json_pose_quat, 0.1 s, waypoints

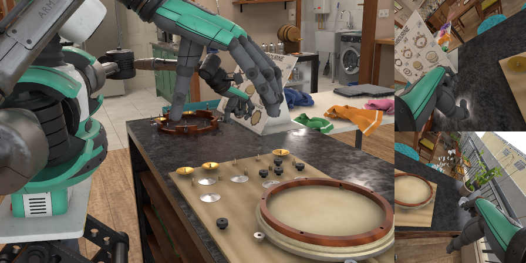R 302 -394 328, 5 -2 -100, 96 -29 5, 96, tips 15 -12 123, 21 106 124, 4 106 125, -13 107 122, -28 104 102. L 529 317 86, -1 1 -100, -88 -48 0, 31, tips 16 -15 108, 16 -79 108, 6 -44 74, -10 -40 66, -21 -39 60. Base. Camera 193 -840 444, 16 94 -30, 98 -19 -6
{"right": {"position": [0.302, -0.394, 0.328], "rotation": [0.022, 0.802, 0.596, 0.014], "gripper": 0.096, "thumb": [0.015, -0.012, 0.123], "index": [0.021, 0.106, 0.124], "middle": [0.004, 0.106, 0.125], "ring": [-0.013, 0.107, 0.122], "little": [-0.028, 0.104, 0.102]}, "left": {"position": [0.529, 0.317, 0.086], "rotation": [0.003, -0.859, 0.511, 0.007], "gripper": 0.031, "thumb": [0.016, -0.015, 0.108], "index": [0.016, -0.079, 0.108], "middle": [0.006, -0.044, 0.074], "ring": [-0.010, -0.040, 0.066], "little": [-0.021, -0.039, 0.060]}, "base": [0.000, 0.000, 0.000]}

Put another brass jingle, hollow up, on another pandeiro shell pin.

{"left": {"position": [0.572, 0.245, 0.084], "rotation": [0.000, -0.795, 0.607, 0.000], "thumb": [0.016, -0.016, 0.107], "ring": [-0.010, -0.040, 0.065], "little": [-0.021, -0.039, 0.059]}, "base": [0.000, 0.000, -0.001]}
